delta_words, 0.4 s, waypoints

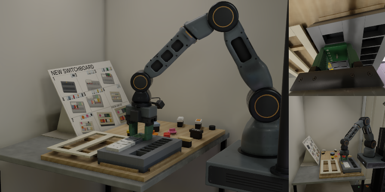R -7 430 1599, -1 100 -1, 86 0 -51, 48. Base. Camera 504, 0 18 98, 100 -1 0

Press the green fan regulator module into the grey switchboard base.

R down 13 tipaway 0 close 10 B500500500
